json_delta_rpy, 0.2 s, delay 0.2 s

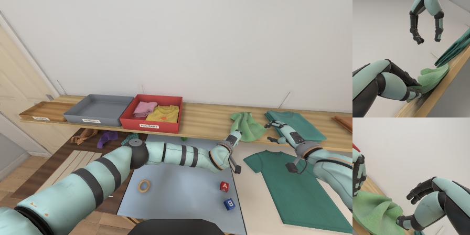R 417 -395 421, 70 11 -71, 70 11 71, 36, tips 13 15 104, 18 64 105, 4 64 105. L 444 -292 358, 57 -53 -63, -47 42 -78, 0, tips 13 -31 106, 19 -44 106, 7 -42 107. Base. Head 0 40. Camera 81 -4 793, 76 0 -65, 0 -100 0

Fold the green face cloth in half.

{"left": {"position": {"x": 1.8, "y": 23.0, "z": 1.5}, "rotation": {"roll": 0.5, "pitch": 0.5, "yaw": 1.8}}}
